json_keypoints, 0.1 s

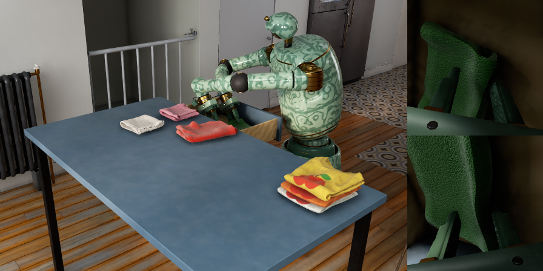R 423 -24 695, -25 52 -82, 41 -71 -57, 40. L 542 32 711, -28 49 -82, 40 -72 -57, 40. Base. Camera 964 2068 1553, -16 -90 -40, -98 17 0
{"right": {"points": [452.4, -86.0, 793.7, 410.6, -2.6, 712.5, 435.1, -45.0, 678.3]}, "left": {"points": [575.6, -26.3, 810.0, 553.7, 11.0, 694.2, 529.5, 53.9, 728.0]}, "base": [0.0, 0.0, 0.000]}

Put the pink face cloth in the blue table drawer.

{"right": {"points": [457.2, -93.6, 799.6, 415.8, -11.2, 717.1, 440.5, -54.0, 683.6]}, "left": {"points": [580.5, -35.4, 815.5, 559.2, 1.0, 699.3, 534.9, 44.2, 732.6]}, "base": [0.1, -0.2, 0.000]}
